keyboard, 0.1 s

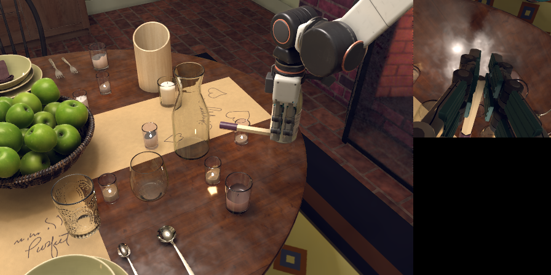R 174 590 728, 1 100 -5, -28 -4 -96, 12. Camera 778, 0 64 77, 100 1 0

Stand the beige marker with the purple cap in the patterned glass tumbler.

> a14 r8 s4 k3 e3 l1 x12
